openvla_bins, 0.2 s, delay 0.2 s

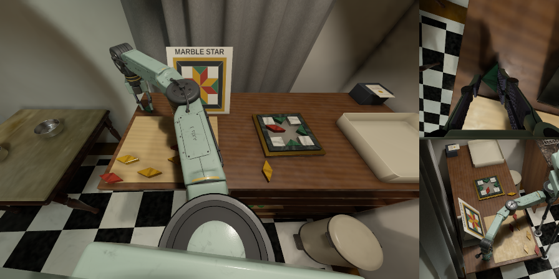R -333 -178 736, 0 61 79, 96 -23 17, 34. Base. Camera 1303, 0 -61 -79

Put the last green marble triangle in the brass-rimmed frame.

128 124 122 128 128 128 0 128 128 128
